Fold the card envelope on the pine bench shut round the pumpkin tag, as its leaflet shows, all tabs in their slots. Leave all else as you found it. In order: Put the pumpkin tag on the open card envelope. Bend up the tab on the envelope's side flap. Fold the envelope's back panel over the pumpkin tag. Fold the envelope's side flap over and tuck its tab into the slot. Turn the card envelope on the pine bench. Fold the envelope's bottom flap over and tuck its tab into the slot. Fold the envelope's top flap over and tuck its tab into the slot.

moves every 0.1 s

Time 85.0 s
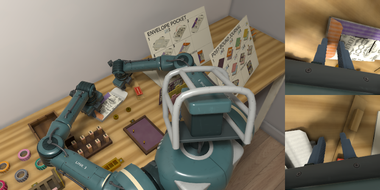C546 R478749506513588545555456571032e541681465 L443746453504597522555479581023e423691368

hold
hold
hold
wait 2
R499502500
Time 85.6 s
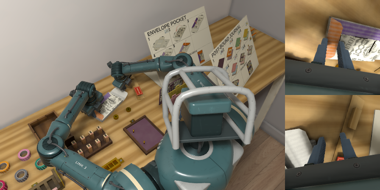C546 R478749506514587547554453570032e541681465 L443746453504597522555479581023e423691368

hold
hold
hold
R499499499501500499500
R498498497502500498500
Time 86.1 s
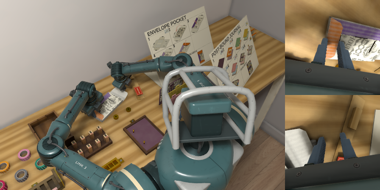C546 R478749505515587547554453570032e540681464 L443746453504597522555479581023e423691368

R497497496502500499500
R497499496
R497500495498500501500
R496501495494499503500
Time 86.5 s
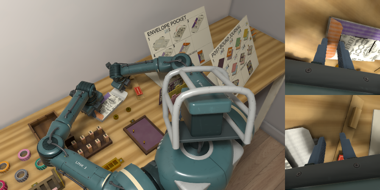C546 R477748504516586549554452569031e539680464 L443746453504597522555479581023e423691368

R496502495490498506500
R497503497488497508500
R500502502486497509500
R503500507484497509500
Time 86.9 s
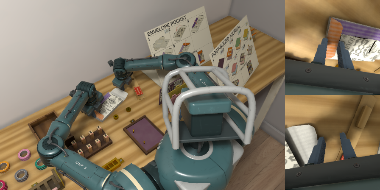C546 R476749503504594533556470578032e545682467 L443746453504597522555479581023e423691368

R503500507484497509500
R501501503485497509500e514505507
R498502499488498508500
R496502496492499506500
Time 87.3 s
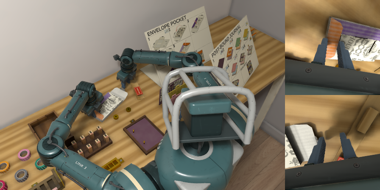C546 R477749504490599512555495583032e552685471 L443746453504597522555479581023e423691368

R496505494495499503500
R496506494
R496507495
R496507495
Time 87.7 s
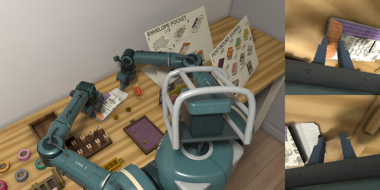C546 R475751502487599508554501584032e552687471 L443746453504597522555479581023e423691368

R497506496
R498505498
hold
R500503501
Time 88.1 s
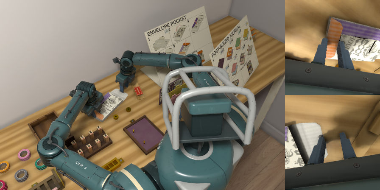C546 R474752501487599508554501584032e551687471 L443746453504597522555479581023e423691368

R502501503
R503499506
R504499508
R504500507
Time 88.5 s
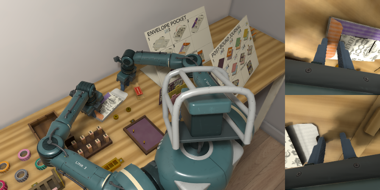C546 R476752503487599508554501584032e552687471 L443746453504597522555479581023e423691368

R502503504
R500504501
R498500497501500499500
R496495494
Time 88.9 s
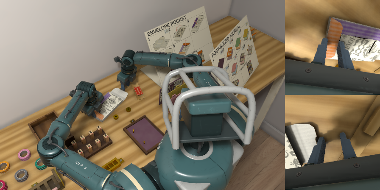C546 R476752503488599509554499584032e552688471 L443746453504597522555479581023e423691368

R495489493
R495486492
R493485490
R492487488
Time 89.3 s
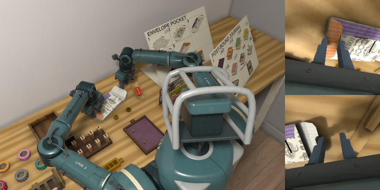C546 R474746500488599509555499584031e551685470 L443746453504597522555479581023e423691368

R491491486498499501500
R490494485495499503500
R489498484490498506500
R489501485486497508500
